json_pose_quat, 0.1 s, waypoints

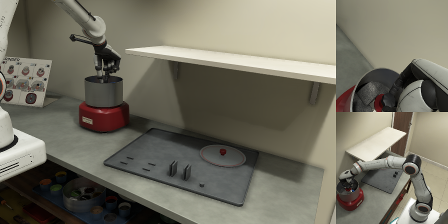R 712 170 1042, -1 0 -100, 95 32 0, 16, tips 22 41 176, 21 93 177, 9 64 89, -15 60 80, -31 59 73. Base. Camera -279 -826 1355, 81 49 -32, 54 -84 5
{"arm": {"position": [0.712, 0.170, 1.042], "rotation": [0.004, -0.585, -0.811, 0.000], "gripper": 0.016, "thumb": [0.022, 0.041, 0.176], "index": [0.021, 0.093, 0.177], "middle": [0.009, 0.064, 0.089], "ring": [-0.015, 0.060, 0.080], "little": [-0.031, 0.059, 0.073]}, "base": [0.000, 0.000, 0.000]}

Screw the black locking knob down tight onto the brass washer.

{"arm": {"position": [0.714, 0.169, 1.043], "rotation": [0.000, -0.647, -0.762, 0.001], "gripper": 0.000, "thumb": [0.025, 0.074, 0.164], "index": [0.027, 0.061, 0.166], "little": [-0.030, 0.059, 0.073]}, "base": [0.000, 0.000, 0.001]}
